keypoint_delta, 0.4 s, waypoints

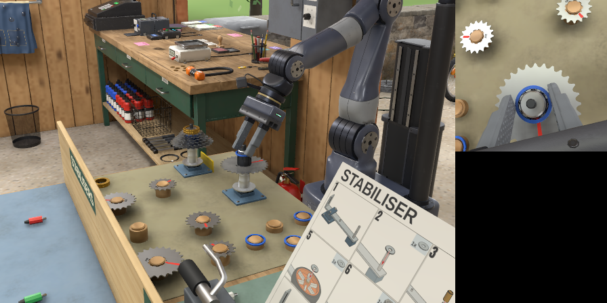R 37 448 1136, -46 84 -29, -54 -1 84, 41. Base. Camera 1457, 0 37 93, 100 1 0

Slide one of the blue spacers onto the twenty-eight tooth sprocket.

R500511500490499515510499484 B500500500
